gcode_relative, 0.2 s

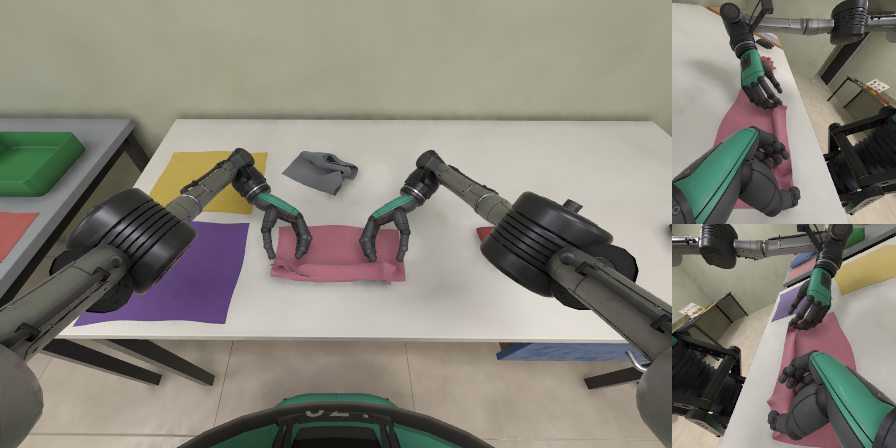R 415 -106 850, -88 2 -47, 12 98 -17, 41, tips 15 19 125, 21 75 126, 4 75 125, -13 75 122, -28 76 109. L 419 108 853, -88 -4 -48, -13 98 17, 40, tips 15 -19 124, 21 -74 125, 4 -75 126, -12 -75 122, -27 -77 109. Base. Head 0 49. Camera 104 0 1359, 61 0 -79, 0 -100 0

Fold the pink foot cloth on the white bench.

T1 G91 G1 X6.5 Y-0.9 Z3.0 A-0.2 B-2.2 C0.3 S40.5
T2 G91 G1 X6.5 Y0.3 Z2.9 A0.0 B-2.2 C-0.5 S40.4
